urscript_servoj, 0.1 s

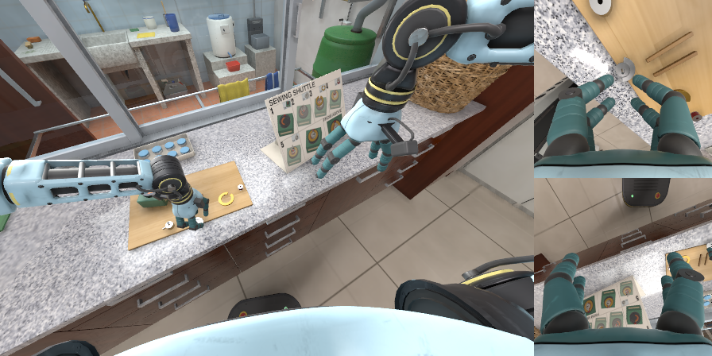R joints -13 130 37 125 -48 81 140, 351 -215 316, 0 0 -100, 0 100 0, 112, tips 19 -66 131, 19 66 131, -19 66 131, -19 -66 131. L joints 103 46 -124 117 -93 64 50, 403 174 60, 0 0 -100, 95 -32 0, 23, tips 19 20 131, 19 -20 131, -19 -19 131, -19 19 131. Torso joints 818. Base. Camera 127 -11 591, 60 -9 -79, -14 -99 0
servoj([-0.2350, 2.2758, 0.6373, 2.1881, -0.8387, 1.4101, 2.4447]) # right
rq_move(0) # right
set_thumb([0.019, -0.066, 0.131]) # right
set_index([0.019, 0.066, 0.131]) # right
set_middle([-0.019, 0.066, 0.131]) # right
set_ring([-0.019, -0.066, 0.131]) # right
servoj([1.7899, 0.8009, -2.1635, 2.0351, -1.6293, 1.1196, 0.8749]) # left
rq_move(202) # left
set_thumb([0.019, 0.020, 0.131]) # left
set_index([0.019, -0.020, 0.131]) # left
set_middle([-0.019, -0.019, 0.131]) # left
set_ring([-0.019, 0.019, 0.131]) # left
set_torso([0.818])
set_base([0.000, 0.000, 0.0000])

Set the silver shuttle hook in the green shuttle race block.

servoj([1.7897, 0.8084, -2.1640, 2.0401, -1.6269, 1.1140, 0.8213]) # left
set_ring([-0.019, 0.020, 0.131]) # left
set_base([0.000, 0.000, -0.0003])
